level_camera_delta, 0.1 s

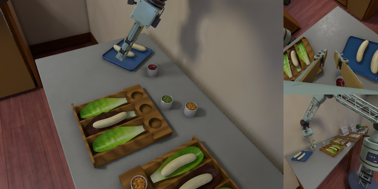R -59 567 779, -47 87 -15, 24 30 92, 32. Base. Camera 689, 3 73 69, 100 -4 0

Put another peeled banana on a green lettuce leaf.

R505503559504518496500 B500500500
